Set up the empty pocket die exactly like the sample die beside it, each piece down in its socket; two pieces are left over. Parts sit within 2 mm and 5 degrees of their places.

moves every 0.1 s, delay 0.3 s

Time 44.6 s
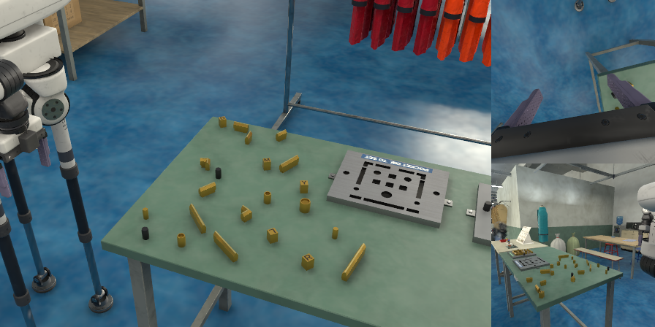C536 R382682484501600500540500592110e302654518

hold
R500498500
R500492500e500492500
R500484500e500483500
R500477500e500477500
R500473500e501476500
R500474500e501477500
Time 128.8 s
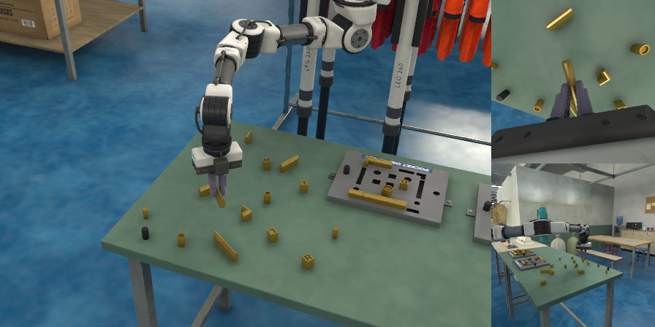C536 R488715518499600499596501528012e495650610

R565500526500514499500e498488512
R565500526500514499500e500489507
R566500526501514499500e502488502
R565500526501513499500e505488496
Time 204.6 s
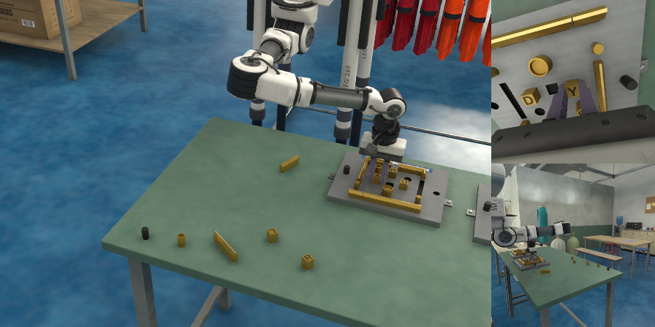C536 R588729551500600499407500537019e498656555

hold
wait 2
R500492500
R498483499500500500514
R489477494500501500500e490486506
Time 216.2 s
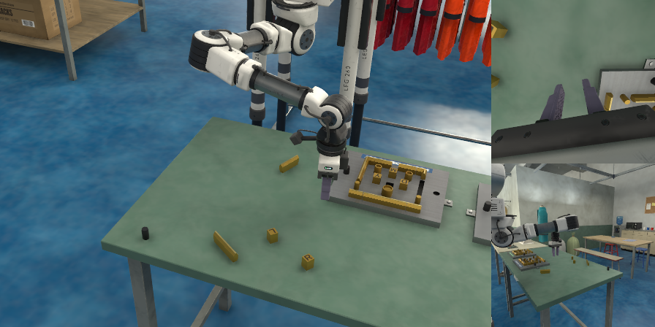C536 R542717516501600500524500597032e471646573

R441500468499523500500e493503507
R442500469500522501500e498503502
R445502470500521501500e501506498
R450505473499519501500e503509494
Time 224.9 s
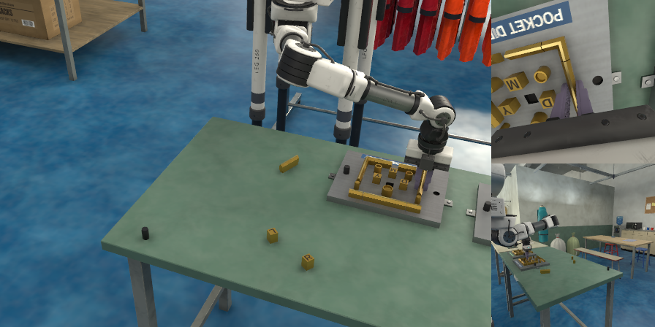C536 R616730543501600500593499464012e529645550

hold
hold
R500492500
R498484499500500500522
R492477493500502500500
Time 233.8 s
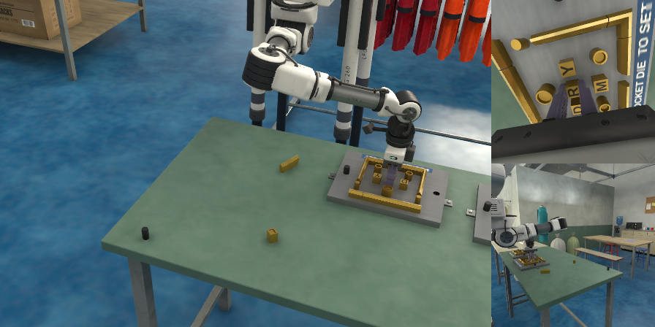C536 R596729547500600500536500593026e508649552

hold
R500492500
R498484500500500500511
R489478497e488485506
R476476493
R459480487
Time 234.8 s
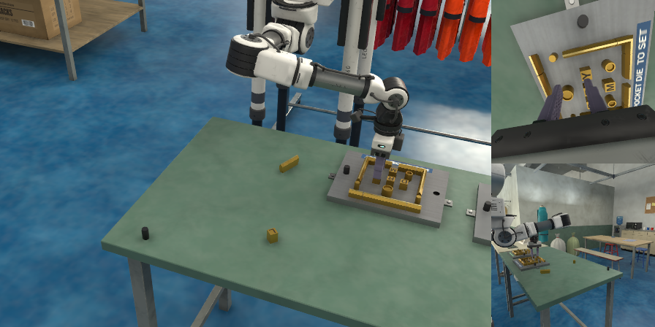C536 R580718542500600499537500593037e492642559

R438500481e460501532
R438500481500501500500e464500533
R438500481
R438500481
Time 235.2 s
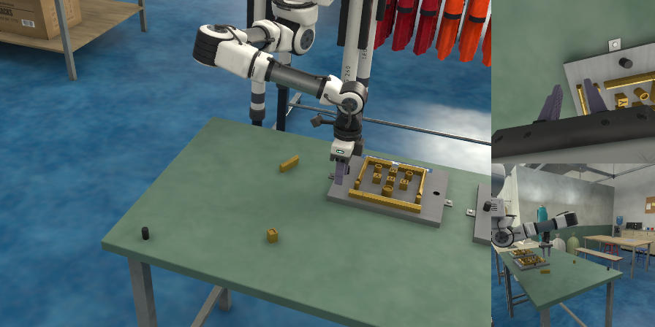C536 R554717533500600499537500593037e473642573

R438500481e477504528
R438500480e482503524
R438500480500501501500e485501522
R438500481e488503518
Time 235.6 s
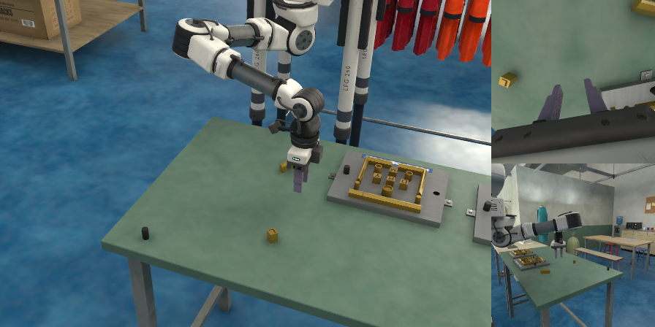C536 R527717525501600500538500593037e460643586

R438500481e490505515
R438500481500501500500e492506512
R438500481e495506507
R438500480e497507503
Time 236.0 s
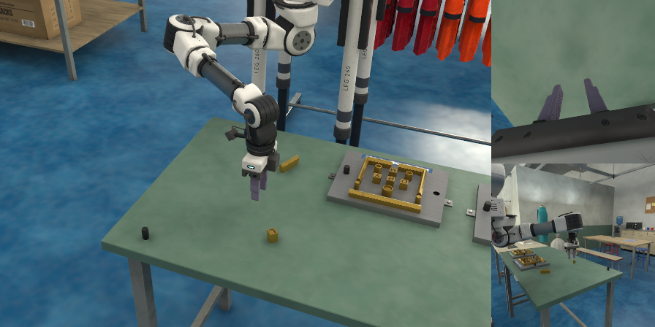C536 R500717516500600500539500592037e455645594

R438500480e499508499
R438500480e502507494
R438500480e504509491
R441502481499501501500e506511486
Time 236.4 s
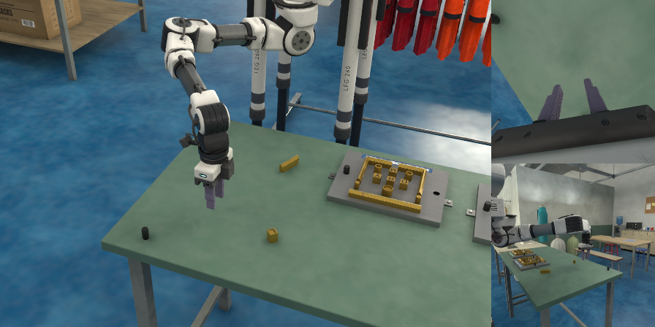C536 R474717508501600500539499592037e453648596

R447505482e509512482
R456509485e511511480
R467512488
R480514492
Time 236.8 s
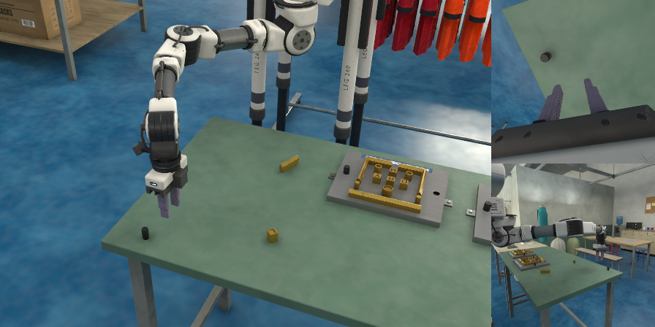C536 R449718500501600500540499592037e456653590

R491513495
R497508498
hold
hold
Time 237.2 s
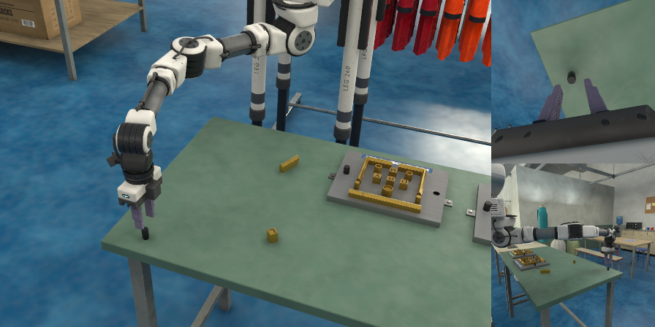C536 R439724496500600500540500592037e459657585

hold
R501507500
R501514500
R500517500
R500514500500500500463
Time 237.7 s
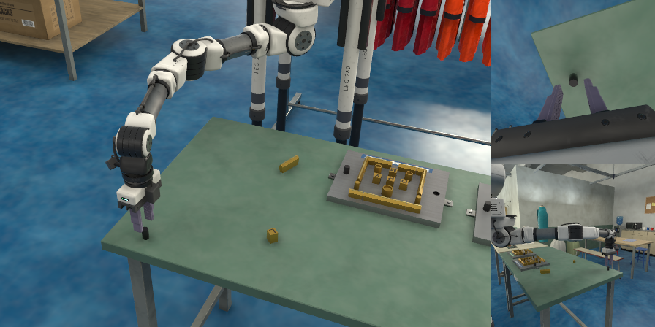C536 R438725496500600500540500592037e459658585

R500510500
hold
R500501500
hold
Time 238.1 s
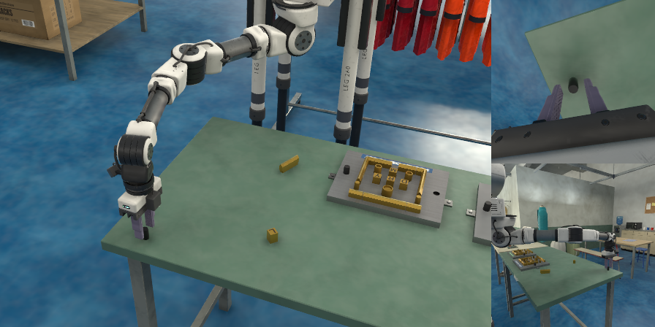C536 R439731496500600500540500592037e459662584

hold
hold
hold
hold
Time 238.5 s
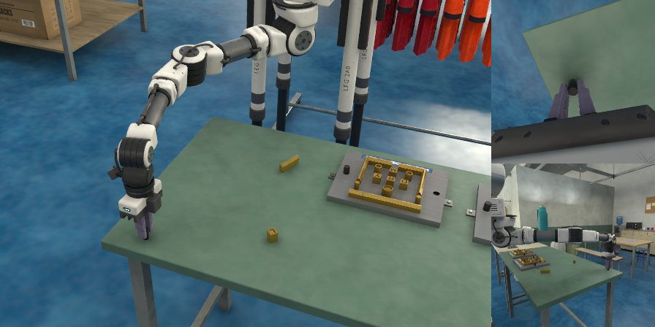C536 R439732496500600500540500592015e459662584

R500493500
R501484500
R506473501e498481503
R515467503e495478508
R534468507e492476514
R551474511
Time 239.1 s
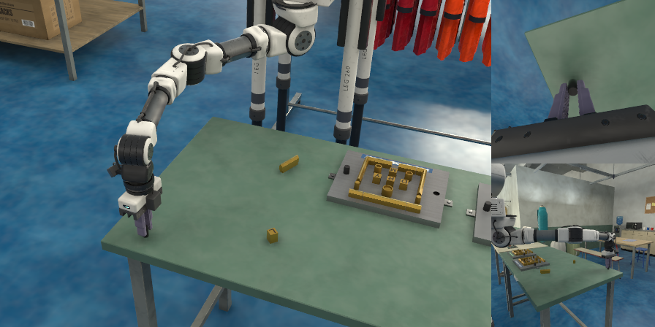C536 R439727496500600500540500592015e459658585

R562486514
R566494515e496487509
R568499515501499499500
R568500515
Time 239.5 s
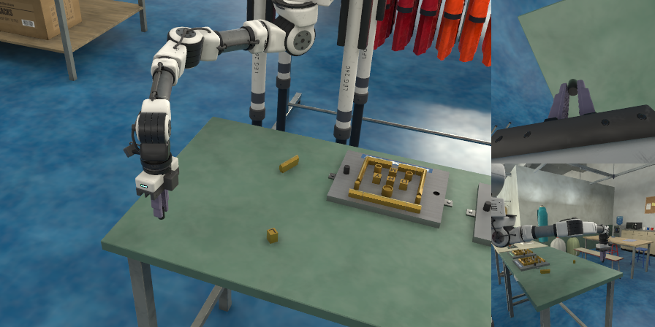C536 R455715500499600499540501592015e455649592

R568500514e504494495
R568501514e507492491
R568501514e510494486
R568501514e513496482
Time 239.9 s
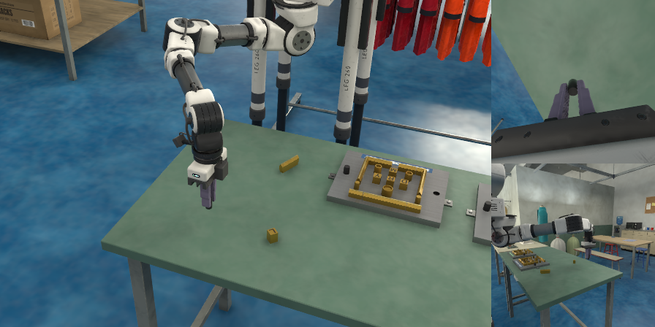C536 R484714507500600500539500592015e455645592

R568500514e516495479
R567500514500499500500e519496476
R567500514e522497474
R567500514e526497472
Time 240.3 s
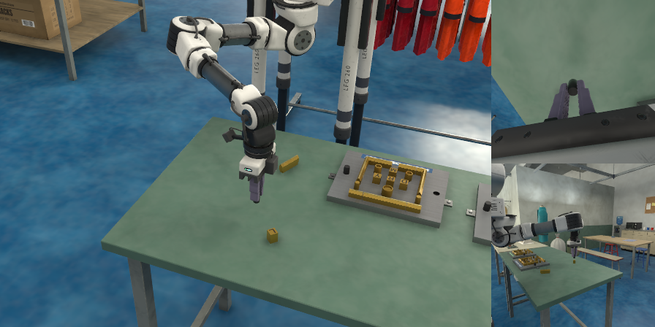C536 R513714513500600500539500592015e461643585

R567500514e529499471
R567500514500499499500e534498470
R567500514e538498470
R567500514e543499470
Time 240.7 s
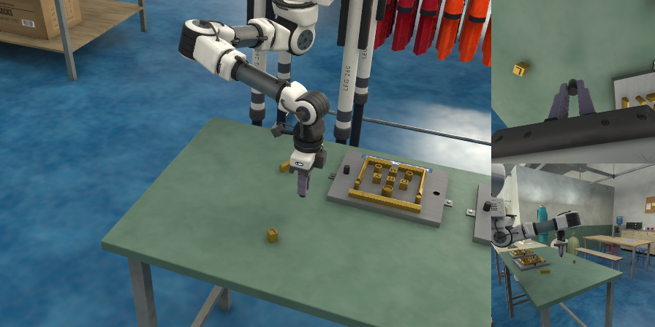C536 R542714519499600500539501592015e472641573

R567500514e545501472
R567500513e549502474
R567500513500499500500e554502476
R567500514e555502480
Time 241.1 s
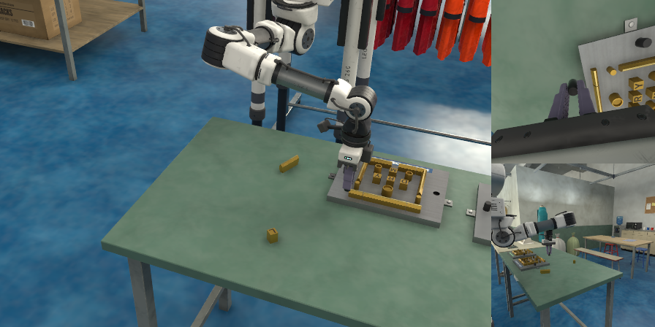C536 R570714526500600500538500593015e490641560

R567500514e556503484
R565502514e556505488
R560507512e554507492
R551513510499499499500
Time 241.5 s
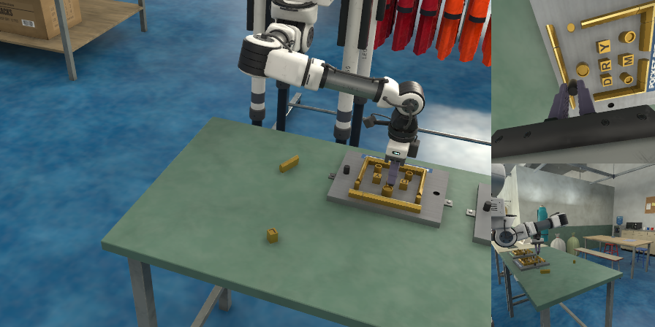C536 R599714532500600500537500593015e515642552

R535519507
R519523504
R508520501
R503513500
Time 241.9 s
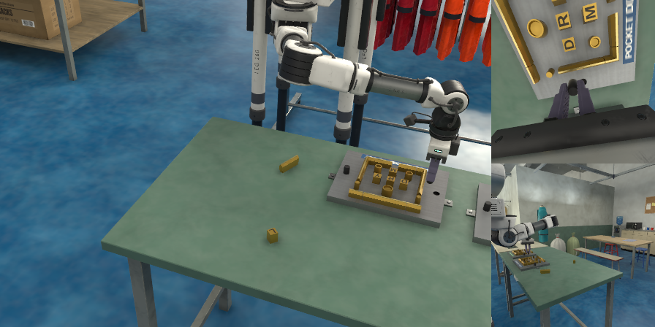C536 R623718538500600500536500593015e535646549

R500507500
R499502500
hold
hold
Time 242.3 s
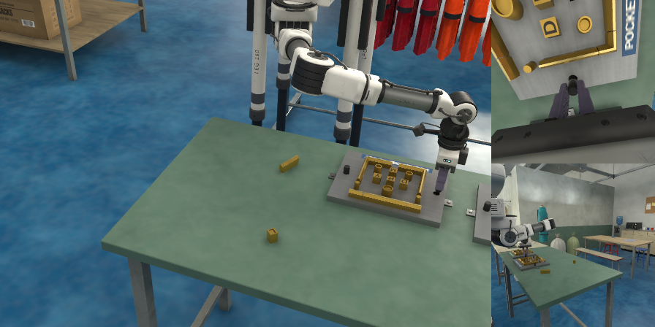C536 R627726539500600500536500593015e537650549

hold
R499501500
R499502500
R500503500
R500504500
R500505500e502499500
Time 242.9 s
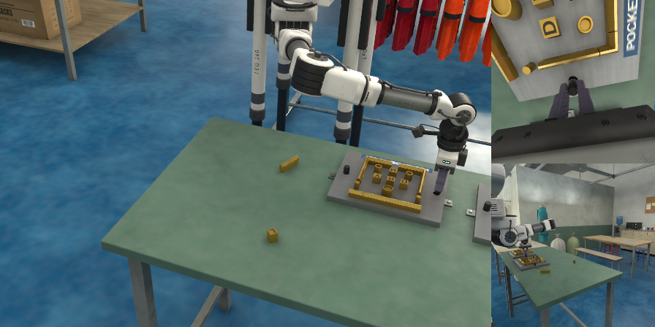C536 R626726539500600499536500593015e537651549

R500505500
R500507500
R500508500
R500509500
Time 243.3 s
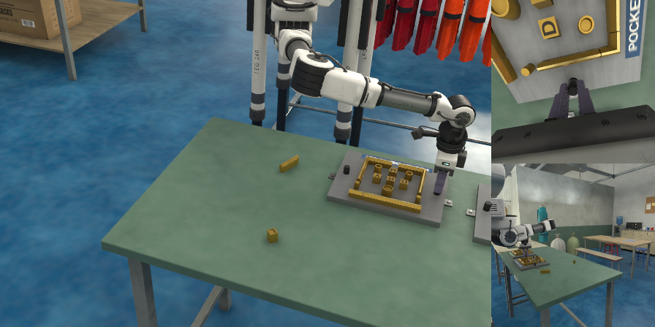C536 R626727539500600499536500593015e537650549

R500501500
hold
hold
hold
hold
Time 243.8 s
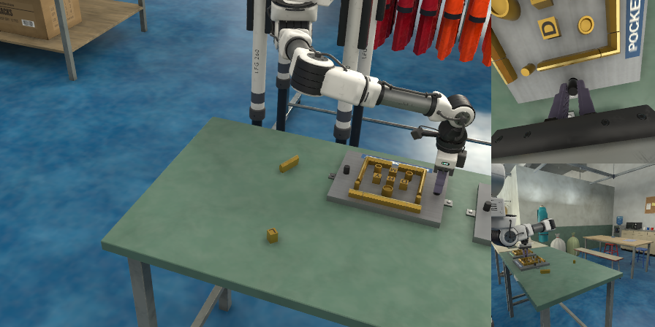C536 R626727539500600500536500593015e537651549

hold
R501498500
R501496500501500500500
hold
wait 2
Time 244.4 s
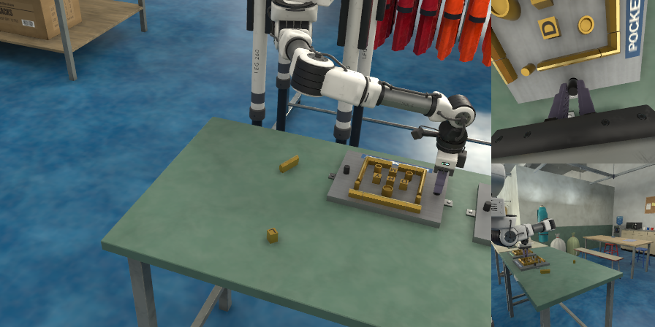C536 R626727539500600500536500593015e537650549

hold
R499501500
R499502500
R500502500
R501502500
R500502500
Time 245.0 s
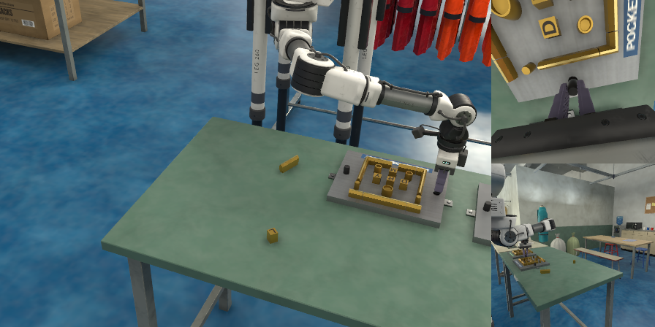C536 R626726539500600500536500593015e537651549

R500502500
R500502500
R500503500
R500504500
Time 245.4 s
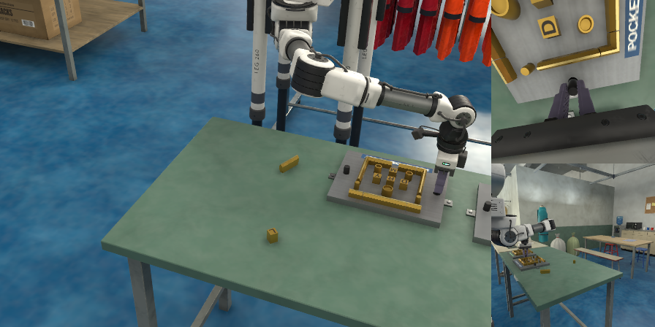C536 R626727539500600500536500593015e537651549

R500505500
hold
R500501500
hold
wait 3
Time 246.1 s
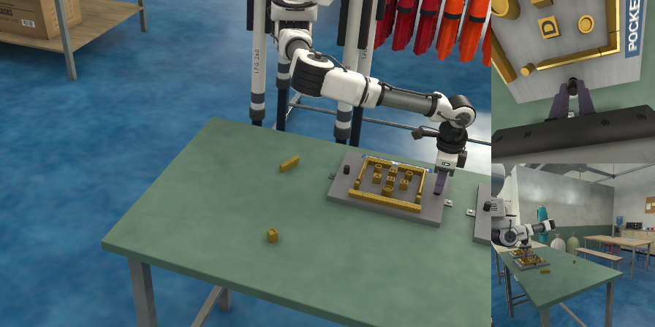C536 R626727539500600500536500593015e537651549

hold
R500498500
R500496500
hold
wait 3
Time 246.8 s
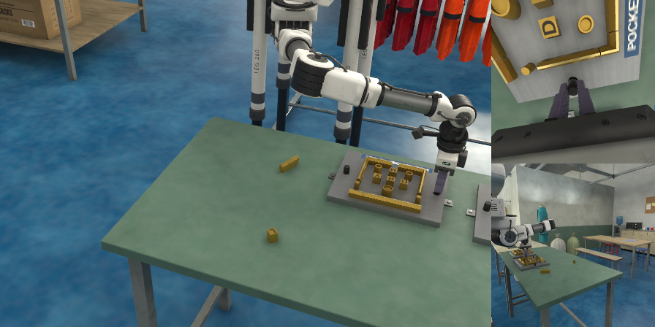C536 R626726539500600500536500593015e537651549

hold
R499501501
R499502501
R500503500
R500503500
R500503500
R500502500
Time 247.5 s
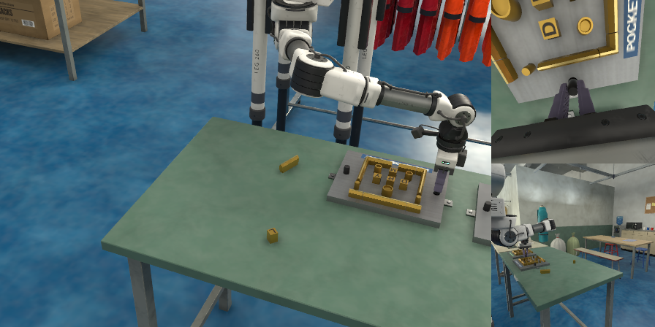C536 R626727539500600500536500593015e537651549

R501502500
R501503500
R501504500
R501503499
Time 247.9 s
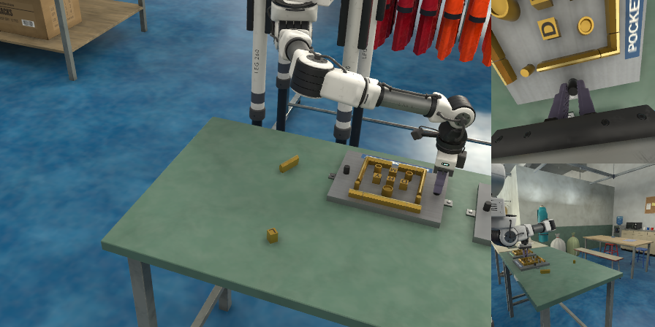C536 R626727539500600500536500593015e537652549

R501502499
R501503500
hold
hold
